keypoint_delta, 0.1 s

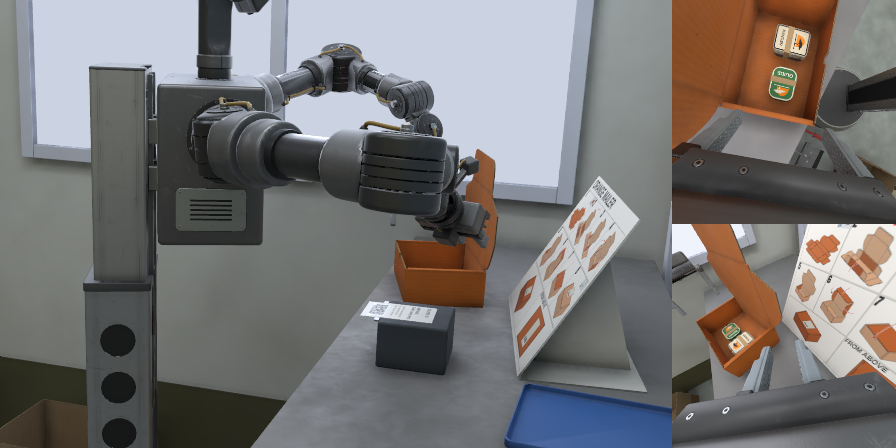R 254 332 1424, 50 53 69, 81 -1 -58, 32. L 204 385 1797, 0 91 -42, -100 0 -1, 110. Base. Camera 500, 1 22 98, 100 -4 0

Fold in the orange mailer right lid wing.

R539530513515484503512484499 L501501502499500499499500499 B500500500
